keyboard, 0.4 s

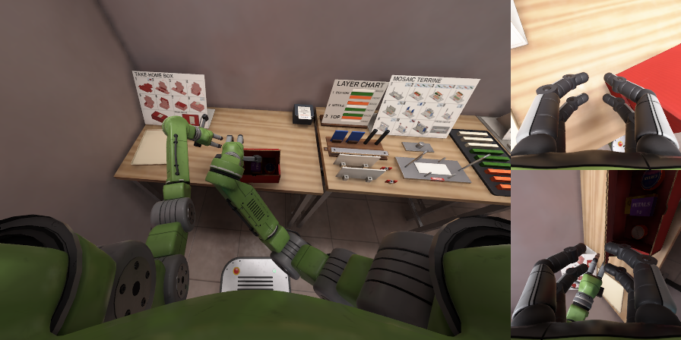R -69 497 416, 1 58 82, -1 82 -58, 26, tips 18 -21 147, 18 21 147, -18 20 146, -18 -21 147. L -190 625 569, 35 80 49, 87 -9 -48, 21, tips 19 19 147, 18 -19 147, -18 -19 147, -18 19 147. Base. Head 0 57. Camera 779, 0 84 54, 100 0 0

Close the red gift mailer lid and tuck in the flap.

L> d37 f25 w52 k18 q19 l15
